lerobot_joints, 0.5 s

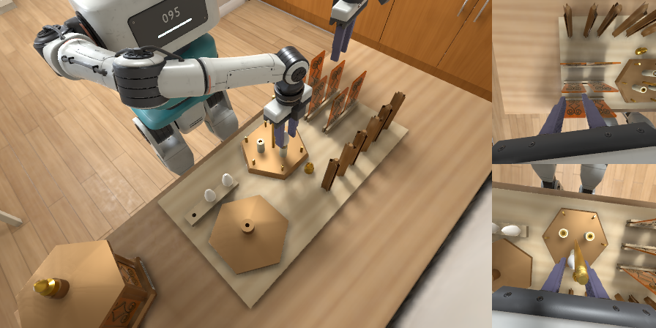R joints 102 -9 -111 70 -71 73 -107, 446 99 127, 0 0 -100, -2 100 0, 41. L joints 109 82 -100 113 96 -98 -138, 373 405 211, 0 0 -100, 18 -98 0, 40. Torso joints 366. Base. Camera 763 -265 781, -43 29 -85, 66 75 -8
{"right_j1.pos": 101.6, "right_j2.pos": -9.0, "right_j3.pos": -110.6, "right_j4.pos": 70.1, "right_j5.pos": -70.8, "right_j6.pos": 73.4, "right_j7.pos": -107.2, "right_grip.pos": 32, "left_j1.pos": 109.3, "left_j2.pos": 81.8, "left_j3.pos": -99.7, "left_j4.pos": 113.5, "left_j5.pos": 96.4, "left_j6.pos": -97.7, "left_j7.pos": -137.8, "left_grip.pos": 31, "t1.pos": 366.2, "forward.pos": 0.0, "left.pos": 0.0, "turn_left.pos": 0.0}

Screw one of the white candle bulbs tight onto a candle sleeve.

{"right_j1.pos": 99.1, "right_j2.pos": -9.0, "right_j3.pos": -107.4, "right_j4.pos": 69.5, "right_j5.pos": -74.4, "right_j6.pos": 76.0, "right_j7.pos": -159.7, "right_grip.pos": 32, "left_j1.pos": 109.2, "left_j2.pos": 81.8, "left_j3.pos": -99.8, "left_j4.pos": 113.5, "left_j5.pos": 96.3, "left_j6.pos": -97.5, "left_j7.pos": -137.8, "left_grip.pos": 31, "t1.pos": 367.2, "forward.pos": -0.2, "left.pos": 0.0, "turn_left.pos": 0.0}
